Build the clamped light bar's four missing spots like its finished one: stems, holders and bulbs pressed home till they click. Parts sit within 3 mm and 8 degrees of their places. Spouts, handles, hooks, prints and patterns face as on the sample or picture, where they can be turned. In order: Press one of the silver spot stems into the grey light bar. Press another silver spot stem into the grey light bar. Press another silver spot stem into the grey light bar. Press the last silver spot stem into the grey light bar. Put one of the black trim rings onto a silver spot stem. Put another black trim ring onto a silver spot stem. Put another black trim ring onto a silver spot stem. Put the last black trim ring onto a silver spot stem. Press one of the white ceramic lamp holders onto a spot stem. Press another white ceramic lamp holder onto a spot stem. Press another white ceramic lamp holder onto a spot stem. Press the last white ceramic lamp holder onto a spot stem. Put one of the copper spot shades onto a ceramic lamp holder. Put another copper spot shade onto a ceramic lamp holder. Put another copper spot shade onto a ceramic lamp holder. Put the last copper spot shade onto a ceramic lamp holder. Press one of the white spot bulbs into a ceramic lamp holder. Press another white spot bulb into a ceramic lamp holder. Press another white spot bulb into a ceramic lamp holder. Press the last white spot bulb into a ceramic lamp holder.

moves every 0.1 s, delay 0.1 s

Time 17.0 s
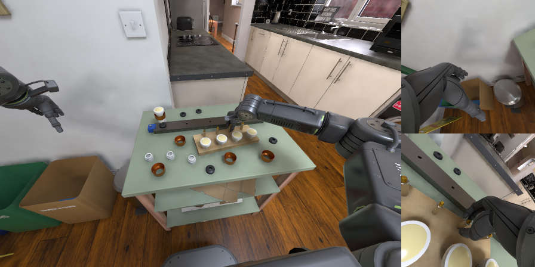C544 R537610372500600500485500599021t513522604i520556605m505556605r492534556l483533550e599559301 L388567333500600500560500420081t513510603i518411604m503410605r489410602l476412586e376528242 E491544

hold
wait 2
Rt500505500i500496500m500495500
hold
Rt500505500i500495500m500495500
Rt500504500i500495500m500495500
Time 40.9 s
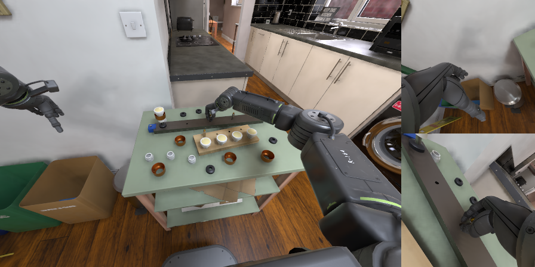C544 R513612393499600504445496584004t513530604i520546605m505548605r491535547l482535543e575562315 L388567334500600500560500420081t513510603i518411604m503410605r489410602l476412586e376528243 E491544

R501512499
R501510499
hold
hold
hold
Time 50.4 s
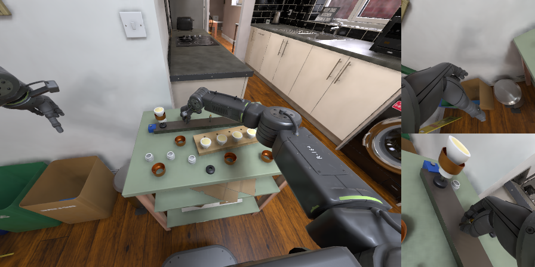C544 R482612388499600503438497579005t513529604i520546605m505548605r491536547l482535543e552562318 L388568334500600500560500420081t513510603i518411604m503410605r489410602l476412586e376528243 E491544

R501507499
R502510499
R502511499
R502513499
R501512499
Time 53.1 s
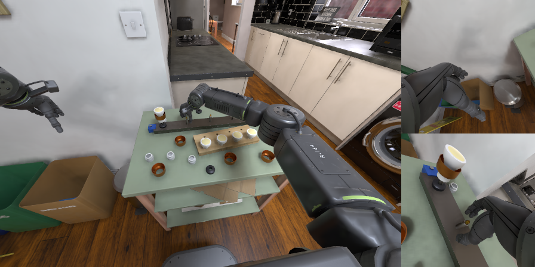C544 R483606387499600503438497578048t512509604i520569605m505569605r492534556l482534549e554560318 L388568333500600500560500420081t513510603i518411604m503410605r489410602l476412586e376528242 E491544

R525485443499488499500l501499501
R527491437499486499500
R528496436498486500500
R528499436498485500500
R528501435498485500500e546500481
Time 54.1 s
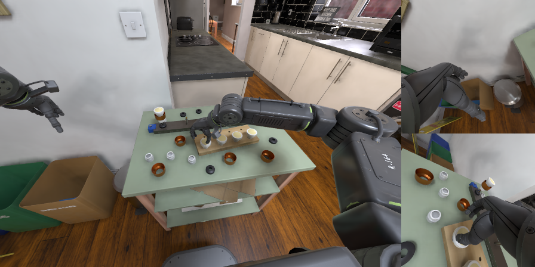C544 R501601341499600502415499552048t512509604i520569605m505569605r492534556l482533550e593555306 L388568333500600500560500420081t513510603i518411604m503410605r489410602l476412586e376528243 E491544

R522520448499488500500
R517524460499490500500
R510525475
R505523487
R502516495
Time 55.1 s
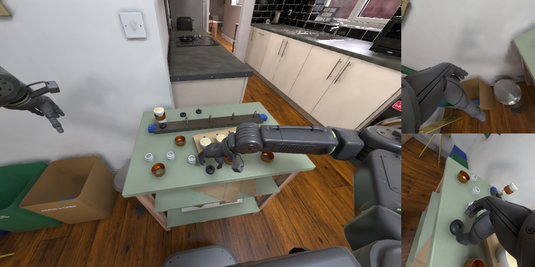C544 R510613321500600500407499537048t512509604i520569605m505569605r492534556l482533550e604561296 L388568334500600500560500420081t513510603i518411604m503410605r489410602l476412586e376528243 E491544

R500518500t501508500i500496500m500497500r500500498l500500499
R501523500t500502500i500499500m500499500r500500499l500501500
R501520500t500499500i500499500m500499500r500501500l500500501e496506502
R501514499r500500501l500500501
R501506499500500500500
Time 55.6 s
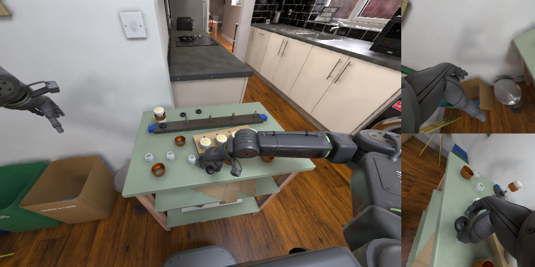C544 R509619321500600500407500537042t513512604i520567605m505568605r492534555l482533550e604564296 L388568334500600500560500420081t513510603i518411604m503410605r489410602l476412586e376528243 E491544

hold
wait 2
Rt500505500i500495500m500495500
hold
Rt500505500i500495500m500495500
R500500499t500504500i500495500m500496500
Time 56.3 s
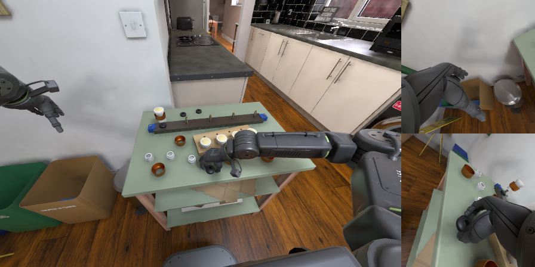C544 R510620321500600500407500537037t513514604i520564605m505564605r492534556l482533550e603563297 L388568334500600500560500420081t513510603i518411604m503410605r489410602l476412586e376528243 E491544

Rt500504500i500495500m500496500
Ri500495500m500496500
Rt500499500i500499500m500501500
Rt500505499i500498499m500499499r500500499l500500499
Rt501510498i500496499m500497499r500500498l500500498
Rt501513498i499494499m500495499r500500497l501500498
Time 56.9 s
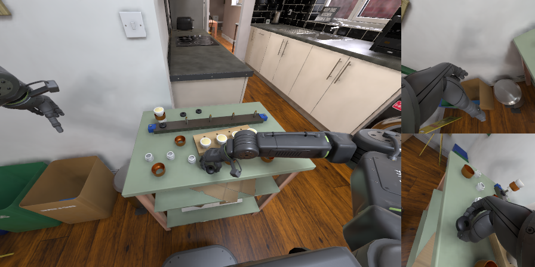C544 R509620321500600500407500537032t512516604i520560606m505560605r492534556l482533550e603563297 L388568334500600500560500420081t513510603i518411604m503410605r489410602l476412586e376528243 E491544

R501496499m500495499l501500498
R501491500i499493499m500494499r500500498l501500498
R503481503500501500500m500493498r500500498
R507471508500503500500r500500498l500500498
R515463517500507500500
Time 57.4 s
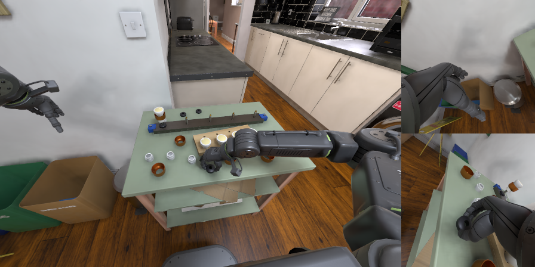C544 R510618321500600500407500537029t513518604i520560606m505559605r492534552l483533547e604563297 L388568334500600500560500420081t513510603i518411604m503410605r489410602l476412586e376528243 E491544

R524460529500511500500t501512497m500495498r500500498l500500498
R533462539500515500500
R539466546500518500500r500500498l500501498
R543473550500519500500
R545478552500520500500
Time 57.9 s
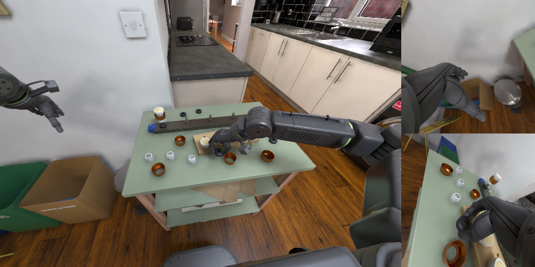C544 R519603333500600500414500551029t513518604i520559606m505559605r492533549l482533545e608556292 L388568334500600500560500420081t513510603i518411604m503410605r489410602l476412586e376528243 E491544

R545482554500520500500r500501499l500501499
R545486554500521499500e502493498 Le500500500
R546489554501521499500e499494501
R546491555501521499500e497496504
R546494555501521499500r499501499e494498507
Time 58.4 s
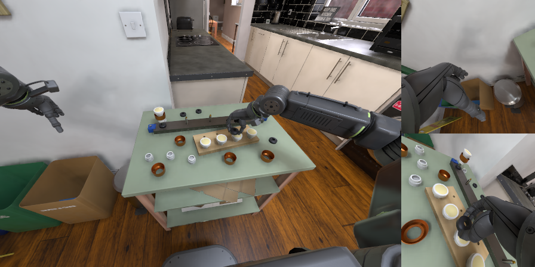C544 R537596355499600499432500573029t513518604i520559606m505559605r492534548l482535543e610553290 L388568334500600500560500420081t513510603i518411604m503410605r489410602l476412586e375528243 E491544

R546495555501521499500e491498510
R546498555501521499500e488497513
R546500555501521499500
R546503556501521499500
R546506555501521499500
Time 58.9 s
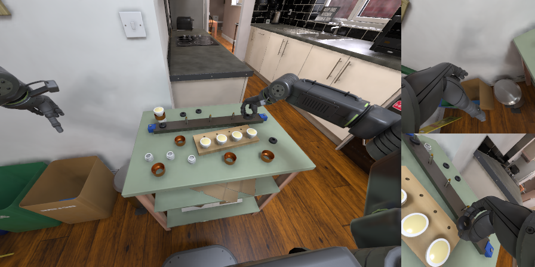C544 R556594377500600499456501590029t513518604i520559606m505559605r491535547l482535543e607552294 L388568334500600500560500420081t513510603i518411604m503410605r489410602l476412586e375528243 E491544

R543509552501520499500
R538511545501518499500
R529514535501514499500
R521516525501510499500
R512514515501506499500
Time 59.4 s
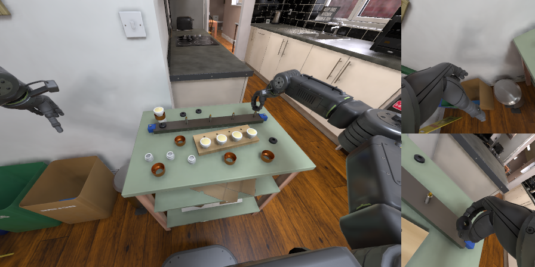C544 R573597397499600499481501598029t513518604i520559606m505559605r491535547l482535543e597554302 L388568333500600500560500420081t513510603i518411604m503410605r489410602l476412586e375528242 E491544

R506509507
hold
hold
hold
hold
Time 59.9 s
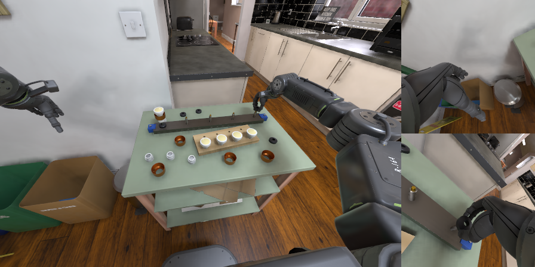C544 R576601401500600500486500599029t513518604i520559606m505559605r491535547l482535543e594556305 L388567333500600500560500420081t513510603i518411604m503410605r489410602l476412586e375528242 E491544

hold
R499500499
hold
R499499499
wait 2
R500500499501500501500
R500503499501500503500
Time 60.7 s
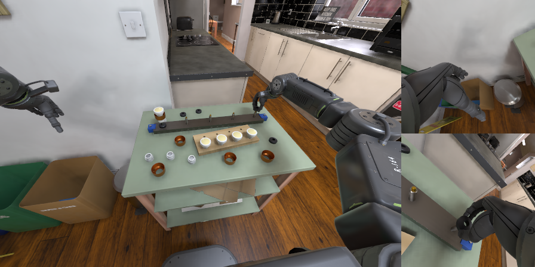C544 R576601401500600500486500599029t513518604i520559606m505559605r491535547l482535543e594556305 L388567333500600500560500420081t513510603i518411604m503410605r489410602l476412586e375528242 E491544

R500505499
R500506499500500503500
R500507499
R500507499
R500507499
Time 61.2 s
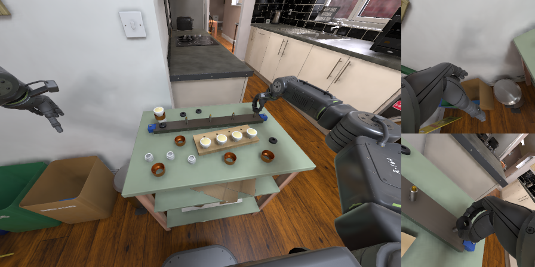C544 R576604402497600500486499599029t513518604i520559606m505559605r491535547l482535543e594557305 L388567333500600500560500420081t513510603i518411604m503410605r489410602l476412586e375528242 E491544

R500506499
R500506498
R500507498
R500508499
R500508499
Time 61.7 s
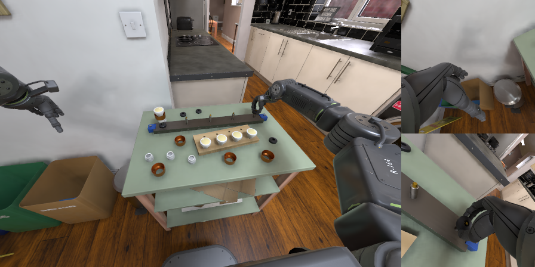C544 R576607402497600500486499599029t513518604i520559606m505559605r491535547l482535543e594558305 L388567333500600500560500420081t513510603i518411604m503410605r489410602l476412586e375528243 E491544

R500506499
R500506499
R500506499
R500507499
R500507499
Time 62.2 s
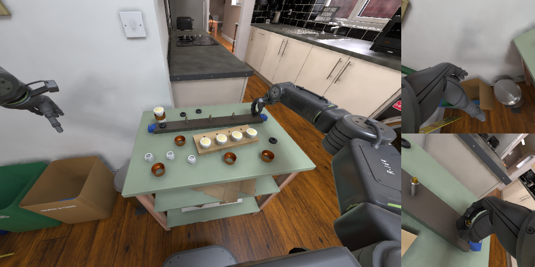C544 R576610402497600500486499599029t513518604i520559606m505559605r491535547l482535543e593560305 L388567333500600500560500420081t513510603i518411604m503410605r489410602l476412586e375528242 E491544

R500507499
R500507499
R500506499
R500506499
R500506499
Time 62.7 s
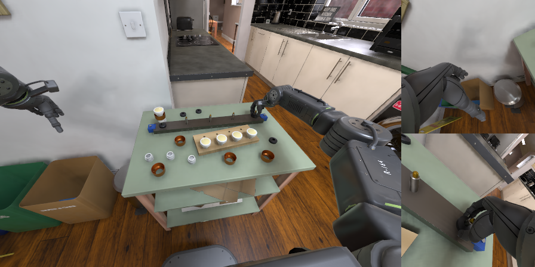C544 R576613402497600500486499599029t513518604i520559606m505559605r491535547l482535543e593561305 L388567333500600500560500420081t513510603i518411604m503410605r489410602l476412586e375528242 E491544

R500505499
hold
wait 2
Rt501509499i499495499m500496499r500501500
R500499498t500503500i500498500m500499500
Rt500499500i500501500m500501500r500499500
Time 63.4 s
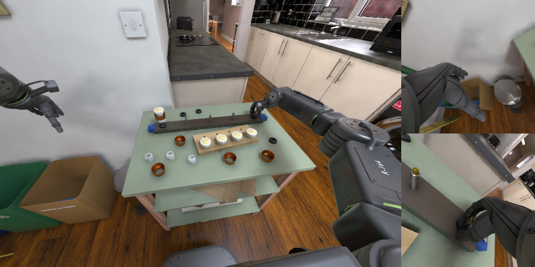C544 R576614402497600500486499599029t513517604i520559606m505559605r491535547l482535543e593562305 L388568333500600500560500420081t513510603i518411604m503410605r489410602l476412586e375528243 E491544

Rt500499500i500501500m500501500r500499500
R500499499t500498500i500502500m500502500
Rt500498500i500503500m500503500
Rt500494500i500507500m500506500r500500501l500500501
Rt500494500i500508500m500507500l500499503
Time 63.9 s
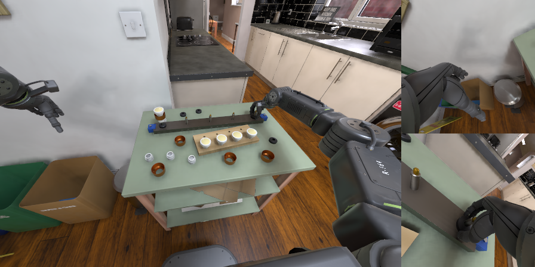C544 R576614402497600500486499599035t512515604i520563606m505563605r491535547l482535543e593562305 L388567333500600500560500420081t513510603i518411604m503410605r489410602l476412586e375528242 E491544

Rr500499505
Rr500499503l501499504
R500495499r500500502l500500503
R500487499r500501503
R501475498e503486498
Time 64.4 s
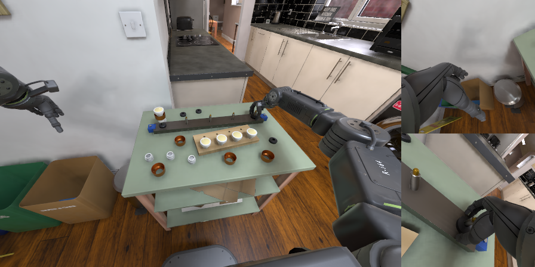C544 R576614402497600500486499599047t512509604i520570606m505569605r492534551l482534548e593562305 L388567333500600500560500420081t513510603i518411604m503410605r489410602l476412586e375528242 E491544

R501463496501499500500l501500501
R503461489501494500500r500500502
R506468478500487500500
R509479470500481499500l500499501
R511488465500477499500
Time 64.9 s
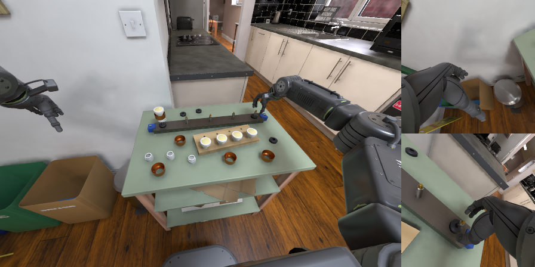C544 R577601398497600501478499598048t512509604i520570606m505569605r492534555l482534549e597556303 L388567333500600500560500420081t513510603i518411604m503410605r489410602l476412586e376528242 E491544

R512494463500476499500
R512498462500475500500
R512500462500475500500
R511502462500475500500
R512504462500475499500
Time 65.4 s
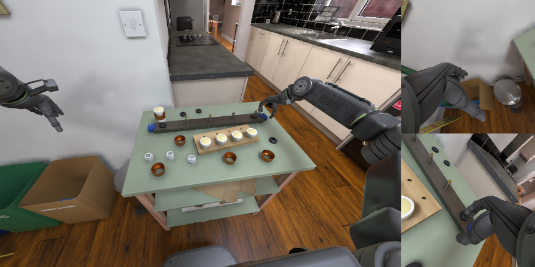C544 R581599383498600501447499585048t512509604i520570606m505569605r492534555l482533550e608557292 L388567333500600500560500420081t513510603i518411604m503410605r489410602l476412586e375528242 E491544

R512506462500475499500
R512509462500475499500
R511512462500475500500e513501481
R510516464500477500500
R510519468500479500500
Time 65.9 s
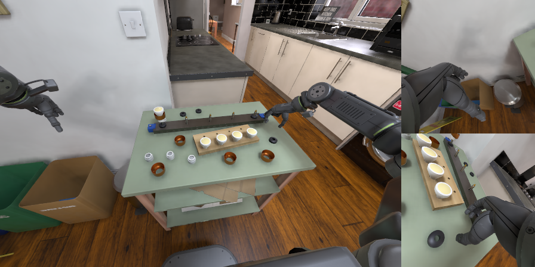C544 R586602369500600501421499562048t512509604i520570606m505569605r492534555l482533550e615558283 L388567334500600500560500420081t513510603i518411604m503410605r489410602l476412586e375528243 E491544

R508522475499483500500
R506523483499489500500
R503518490499494500500
R501511495500497500500
hold
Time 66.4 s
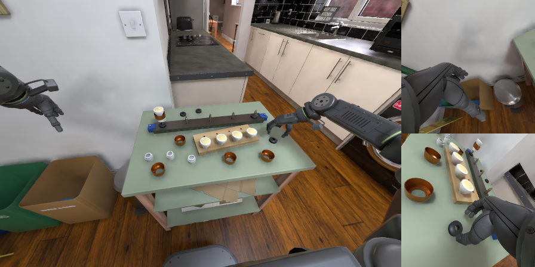C544 R588610361499600500411499546048t512509604i520570606m505569605r492534555l482533550e617559279 L388567334500600500560500420081t513510603i518411604m503410605r489410602l476412586e375528243 E491544

hold
hold
R500510499t500502500i500498499m500499500
R500519500t501504500i500499500
R500524500t501509500i500497500m500496500r500500498l501500499
R500521500t500502500i500499500m500499500r500499500l501500500
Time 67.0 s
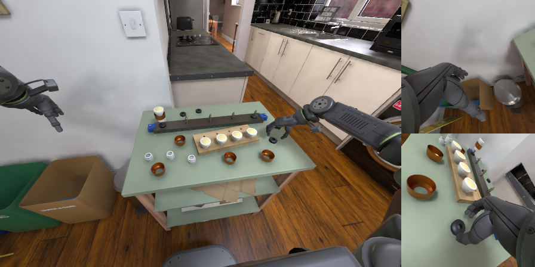C544 R589614360500600500411499545045t512511604i520568605m505568605r492534555l482533550e617560279 L388567334500600500560500420081t513510603i518411604m503410605r489410602l476412586e375528243 E491544

R500513499500500499500t500498500
Rr500500501l500500501
hold
hold
hold
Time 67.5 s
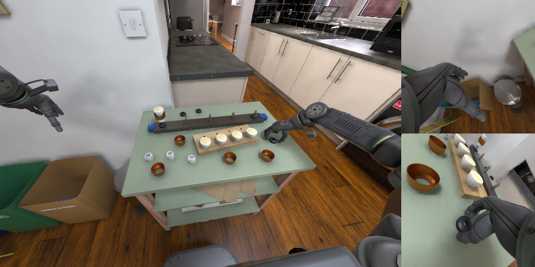C544 R589619360500600500411500545043t513511604i520567605m505567605r492534555l482533550e617562280 L388567334500600500560500420081t513510603i518411604m503410605r489410602l476412586e375528243 E491544

Rt500505500i500495500m500495500
hold
Rt500505500i500495500
Rt500504500i500495500m500495500
Rt500504500i500495500
Rt500499500i500495500m500495500
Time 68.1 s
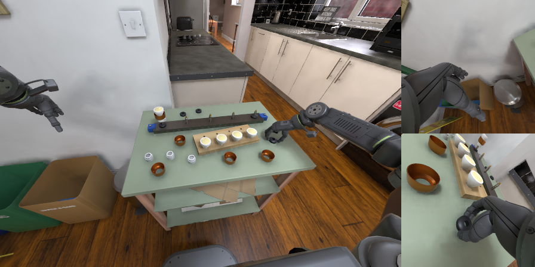C544 R589619360500600500411500545033t513516604i520561605m505562605r492534555l482533550e617562280 L388567334500600500560500420081t513510603i518411604m503410605r489410602l476412586e375528243 E491544

Rt500503500i500499500m500499500
Rt500509498i499498499m500499499r500500499l500500499
Rt501515497i499497499m500497499r500500497l501500498
Rt501513497i499495498m500496498
R500496499i499493499m500494498l501500498
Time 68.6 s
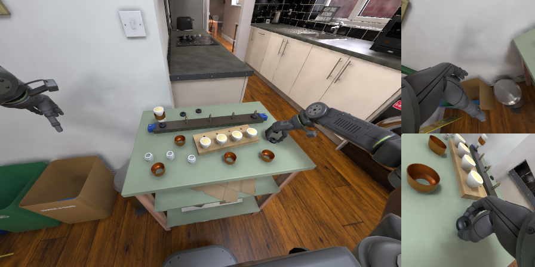C544 R589619360500600500411500545030t513518604i520560605m505561605r492534554l482533549e617562280 L388567334500600500560500420081t513510603i518411604m503410605r489410602l476412586e375528243 E491544

R500490499t501511498m500493498r500500498l500500498
R497481502500501500500r500500498l500500498
R493470505500502500500r500500498l500500498
R483463513500505500500
R472459522500508500500m499495499r500500498l500501498
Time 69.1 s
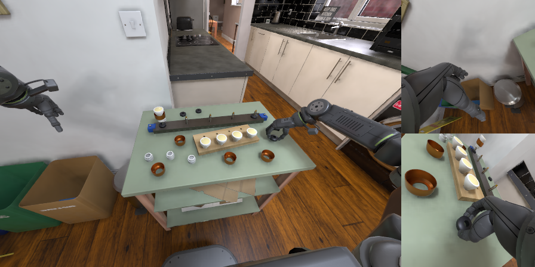C544 R588615361500600500411500546029t513518604i519560605m506560605r492534551l482533546e617561280 L388567334500600500560500420081t513510603i518411604m503410605r489410602l476412586e375528243 E491544

R461461530500511500500e483490527
R453466537500513500500e477489532
R448474540500514500500r500501498l500501499
R446481542501515500500
R445487543501515500500
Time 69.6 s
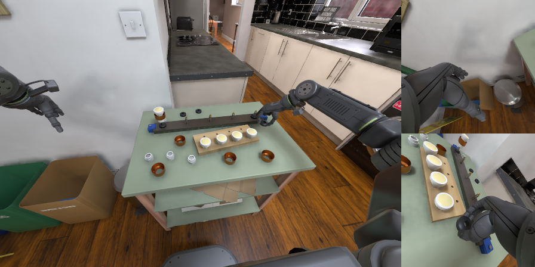C544 R573601373500600499419501558029t513518604i519560606m505560605r492534549l482534544e610558290 L388567334500600500560500420081t513510603i518411604m503410605r489410602l476412586e375528243 E491544

R444492544501516500500
R447497542501515500500
R453502537501513500500r499501499l500501499
R462507529501510500500
R473510521501508500500
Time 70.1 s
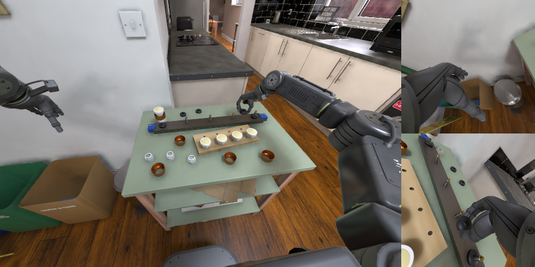C544 R552597391500600499433501574029t513518604i519560606m505560605r492535547l482535543e593556305 L388567333500600500560500420081t513510603i518411604m503410605r489410602l476412586e376528242 E491544

R483510513
R492507506
hold
hold
hold
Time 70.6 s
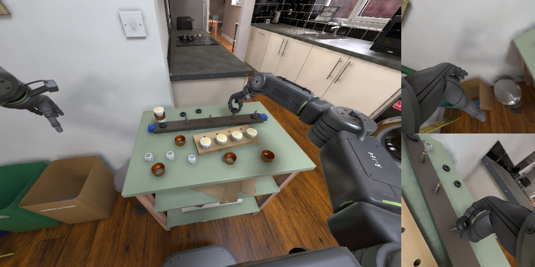C544 R545601397500600500438500578029t513518604i519560606m505560605r491535547l481536543e585557310 L388567333500600500560500420081t513510603i518411604m503410605r489410602l476412586e376528242 E491544

hold
hold
Rt500512497r500501500
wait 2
R501500498
R500501498
R499503498
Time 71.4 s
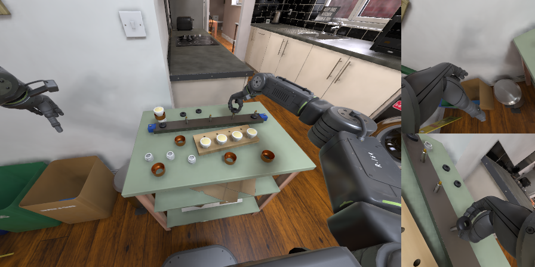C544 R545601397500600500438500578029t512518604i519560606m505560605r491536547l481536543e586557310 L388567333500600500560500420081t513510603i518411604m503410605r489410602l476412586e376528242 E491544

R499505498
R499506498
R500507499
R501507499
R501507499
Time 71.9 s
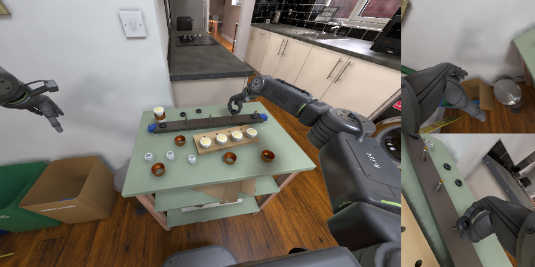C544 R544603397500600500438500578029t512518604i519560606m505560605r491536547l481536543e586558310 L388567333500600500560500420081t513510603i518411604m503410605r489410602l476412586e376528242 E491544

R500507499
R500507499e498499500
R500506499e498499500
R501506499e498501500
R501506499
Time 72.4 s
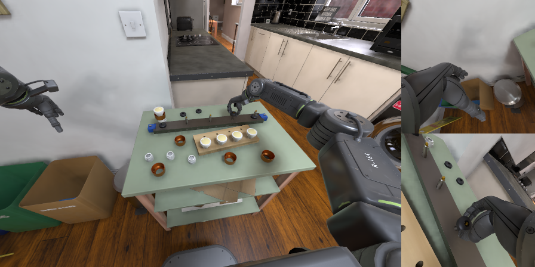C544 R544606397500600500438500578029t512518604i519560606m505560605r491536547l481536543e585559310 L388567333500600500560500420081t513510603i518411604m503410605r489410602l476412586e376528242 E491544

R501507499
R500507499
R500507499
R500507499
R500507499
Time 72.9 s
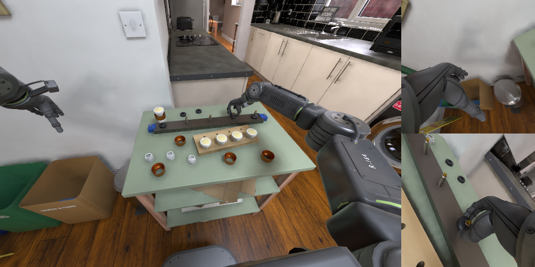C544 R544610397500600500438500578029t512518604i519560606m505560605r491536547l481536543e585561310 L388568333500600500560500420081t513510603i518411604m503410605r489410602l476412586e376528242 E491544

R500507499t500511498i500493498m501494498
R500507499
R500506498
R500506498
R501506498
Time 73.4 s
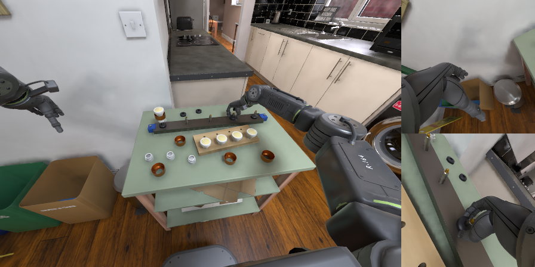C544 R544613397500600500438500578029t512517604i520559605m506560605r491536547l481536543e585562310 L388568333500600500560500420081t513510603i518411604m503410605r489410602l476412586e376528242 E491544

R501505499
hold
R500501499
hold
Rt502512498i499495499
hold
Rt502509499i499496500m499496499
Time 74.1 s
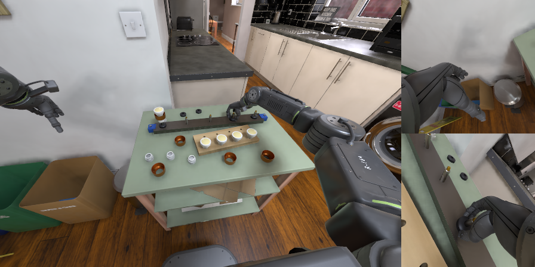C544 R544614397500600500438500578029t511517604i520559605m506559605r491536547l481536543e584563310 L388568333500600500560500420081t513510603i518411604m503410605r489410602l476412586e376528242 E491544

Rt500502500i500499500m500499500
R500499499t500499500i500501500m500501500
Rt499499500m501502500
Rt500498500i500502500m500502500
Rt500498500i500503500m500503500
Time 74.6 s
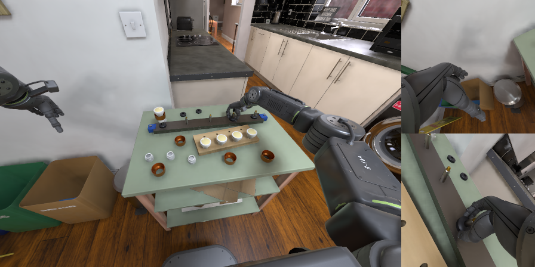C544 R544614397500600500438500578033t512515604i520560605m506561605r491536547l481536543e584563310 L388568333500600500560500420081t513510603i518411604m503410605r489410602l476412586e376528242 E491544

Rt500494500i500508500m500507500r500500501l500500501
Ri500508500m500507500r500499504l500499502
Rt501496500r500497504l501498505
Ri500502500r500498505l500499503
R501496499r500500503l501499504
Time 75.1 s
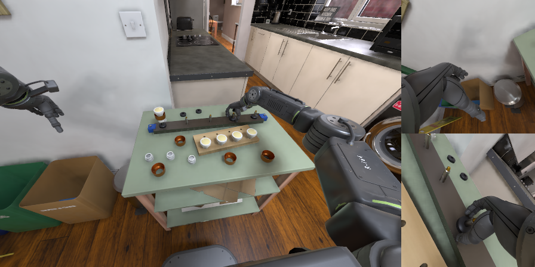C544 R544614397500600500438500578046t512510605i520569605m506569605r491534551l482534546e584563310 L388568333500600500560500420081t513510603i518411604m503410605r489410602l476412586e376528242 E491544

R501491499r500500503l501499503
R501482499
R500472498r500500502l500500501
R500465498l500500501
R500461498
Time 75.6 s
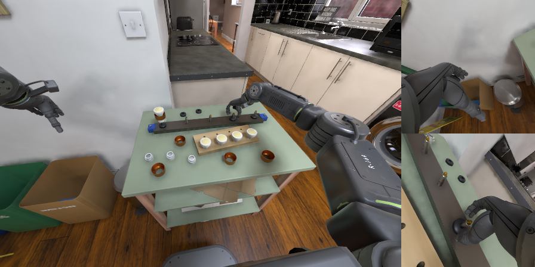C544 R544608397500600500438500578047t512509604i520569605m506569605r491534555l482533550e585561310 L388568333500600500560500420081t513510603i518411604m503410605r489410602l476412586e376528242 E491544

R501465499
R501471499
R500480499
R500489499
hold
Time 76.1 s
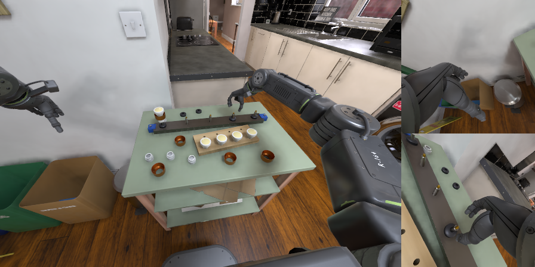C544 R545597397500600500438500578047t512509604i520569605m506569605r491534555l482533550e586556310 L388568333500600500560500420081t513510603i518411604m503410605r489410602l476412586e376528242 E491544

hold
hold
B500500501
B503498510
B507496525
B511494542
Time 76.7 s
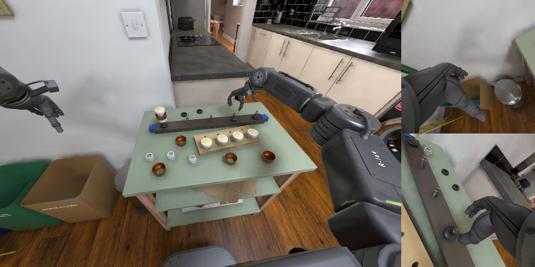C544 R544596397500600500438500578047t512509604i520569605m506569605r491534555l482533550e586555309 L388567334500600500560500420081t513510603i518411604m503410605r489410602l476412586e376528244 E491544

B515492555
B518491566
B520490572
B520490574
B520490571
